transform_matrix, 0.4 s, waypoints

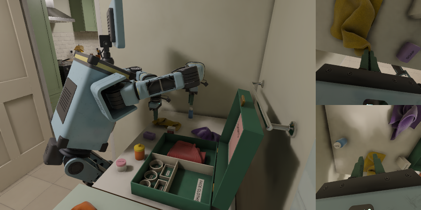R 580 -207 972, -2 4 -100, -53 -85 -2, 27. L 374 -97 871, 0 0 -100, -81 -58 0, 3. Base. Camera -237 -1012 1389, 53 77 -36, 82 -57 0
right matrix: 0.847 -0.530 -0.024 0.580 -0.530 -0.848 0.035 -0.207 -0.039 -0.017 -0.999 0.972; gripper: 0.027
left matrix: 0.581 -0.814 0.002 0.374 -0.814 -0.581 0.000 -0.097 0.002 -0.002 -1.000 0.871; gripper: 0.003
base: 0.000 0.000 0.000

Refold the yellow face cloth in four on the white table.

right matrix: 0.953 -0.302 -0.005 0.575 -0.302 -0.953 0.014 -0.231 -0.009 -0.012 -1.000 0.972
left matrix: 0.563 -0.826 0.006 0.371 -0.826 -0.563 -0.003 -0.102 0.006 -0.004 -1.000 0.882; gripper: 0.027
